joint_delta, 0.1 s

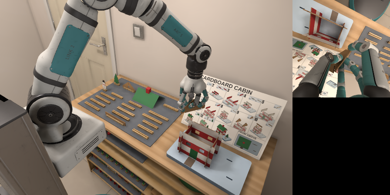R joints 34 26 103 1 50 -87, 501 -291 1048, 1 1 -100, 60 80 1, 1, tips 0 -6 145, 41 -13 147, 6 8 145, -6 8 145, -41 -13 147. Torso joints 760. Base. Camera -161 -499 1577, 67 45 -59, 55 -84 -1

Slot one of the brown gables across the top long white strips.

R555511474496515357499t500512493i500500500m493491493r505493496l500500500 B500500500
